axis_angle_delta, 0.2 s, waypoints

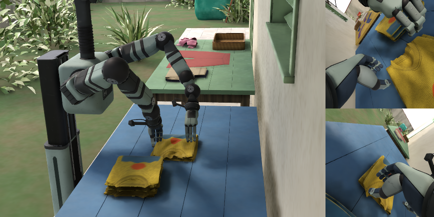R 348 -95 886, 0 0 -100, -1 100 0, 37, tips 12 14 105, 17 64 105, 4 64 105, -10 65 102. L 493 -42 890, 1 1 -100, -5 100 1, 37, tips 12 -14 105, 17 -64 106, 3 -64 105, -11 -64 102. Base. Camera 688 -1735 1640, -17 93 -34, 99 16 -4

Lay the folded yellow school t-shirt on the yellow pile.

right position: 0.0 0.0 0.0; thumb: 0.0 -0.1 0.0; index: 0.0 0.0 0.0; middle: 0.0 0.0 0.1; ring: 0.0 0.0 0.0
left position: 0.4 -1.3 0.0; rotation: -0.51 -0.26 -0.82 0.4; gripper: 3.7; thumb: 0.0 0.0 0.0; index: 0.0 0.0 0.0; middle: 0.0 0.0 0.0; ring: 0.0 0.0 0.0
base: 0.0 0.0 0.0
